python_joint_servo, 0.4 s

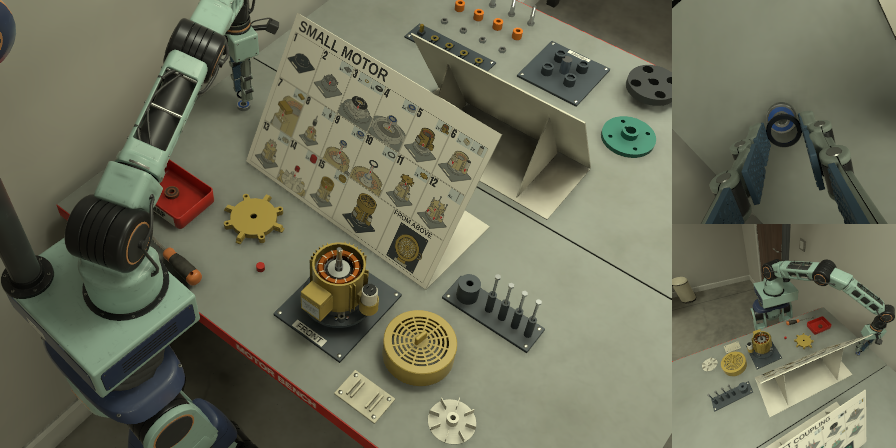R joints -22 69 23 49 -23 66 57, 609 344 62, 0 0 -100, -28 -96 0, 30. Torso joints 428. Base. Camera -344 -843 1458, 46 42 -78, 69 -73 1
arm.servo_j([-0.379, 1.197, 0.397, 0.849, -0.406, 1.160, 0.990])
arm.gripper.move(0.030)
torso.move(0.428)
base.move(0.000, 0.000, 0.000)

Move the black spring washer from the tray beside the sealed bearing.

arm.servo_j([-0.382, 1.217, 0.392, 0.853, -0.407, 1.127, 0.993])
arm.gripper.move(0.029)
